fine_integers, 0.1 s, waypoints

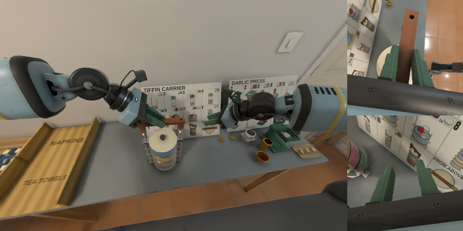R 516 -217 178, 44 53 -73, 77 -64 0, 34. L 439 -1 288, -3 -72 -70, -100 3 1, 21. Base. Head -7 45. Camera 177 -11 571, 70 -9 -71, -13 -99 0
51577,-21689,17811,-24081,-11264,-9588,3447,43949,-124,28755,17171,-17725,7168,2068,0,0,0,-1277,7843

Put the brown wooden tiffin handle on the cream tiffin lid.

51531,-21684,17847,-24039,-11334,-9592,3447,43846,-93,28660,17171,-17728,7170,8,-23,-12,3,-1272,7842
